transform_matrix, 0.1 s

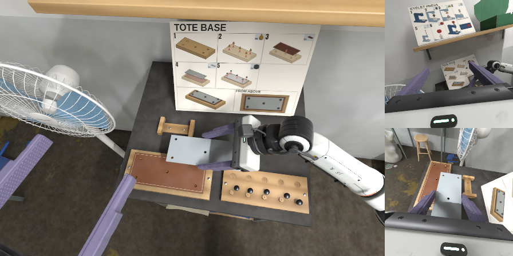R 557 -44 100, 33 66 -68, 89 -45 0, 85. L 488 148 424, 75 -65 -7, -66 -75 -7, 128. Base. Camera 364 10 691, 42 -6 -90, -31 -95 -8
right matrix: 0.304 0.893 0.332 0.557 0.605 -0.450 0.657 -0.044 0.736 0.001 -0.677 0.100; gripper: 0.085
left matrix: 0.005 -0.658 0.753 0.488 -0.101 -0.750 -0.654 0.148 0.995 -0.073 -0.070 0.424; gripper: 0.128
base: 0.000 0.000 0.000

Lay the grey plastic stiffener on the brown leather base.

right matrix: 0.303 0.892 0.335 0.555 0.603 -0.452 0.657 0.003 0.738 0.003 -0.675 0.098; gripper: 0.076
left matrix: 0.005 -0.658 0.753 0.488 -0.101 -0.749 -0.655 0.148 0.995 -0.073 -0.070 0.424
